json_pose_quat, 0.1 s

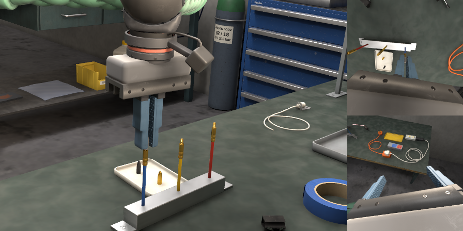R 869 -26 1157, 38 68 -63, 92 -31 22, 110. L 622 793 938, 0 0 -100, 66 -75 0, 7. Camera 1296 868 1220, -94 -5 -34, -8 99 6
{"right": {"position": [0.869, -0.026, 1.157], "rotation": [0.162, -0.706, -0.563, -0.399], "gripper": 0.110}, "left": {"position": [0.622, 0.793, 0.938], "rotation": [0.002, -0.935, -0.354, 0.000], "gripper": 0.007}}

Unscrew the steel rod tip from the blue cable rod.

{"right": {"rotation": [0.162, -0.706, -0.562, -0.399]}, "left": {"position": [0.622, 0.792, 0.938], "rotation": [0.002, -0.824, -0.566, 0.001], "gripper": 0.000}}
